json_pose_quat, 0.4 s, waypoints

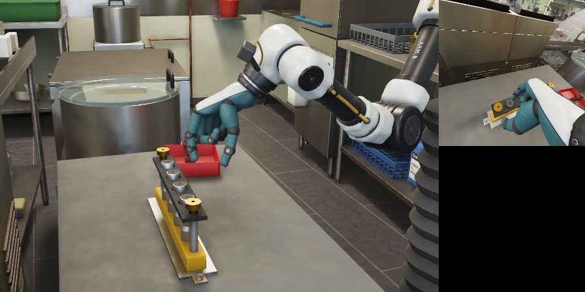R 599 -246 213, 31 20 -93, 43 -90 -5, 28, tips 15 17 125, 15 76 125, 7 43 74, -10 40 66, -21 39 60. Base. Camera 1088 447 538, -56 -76 -34, -81 59 0
{"arm": {"position": [0.599, -0.246, 0.213], "rotation": [0.064, -0.959, -0.213, -0.176], "gripper": 0.028, "thumb": [0.015, 0.017, 0.125], "index": [0.015, 0.076, 0.125], "middle": [0.007, 0.043, 0.074], "ring": [-0.010, 0.040, 0.066], "little": [-0.021, 0.039, 0.060]}, "base": [0.000, 0.000, 0.000]}

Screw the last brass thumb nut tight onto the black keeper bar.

{"arm": {"position": [0.559, -0.243, 0.236], "rotation": [0.110, -0.909, -0.280, -0.289], "middle": [0.007, 0.044, 0.074], "ring": [-0.010, 0.040, 0.065], "little": [-0.021, 0.039, 0.059]}}
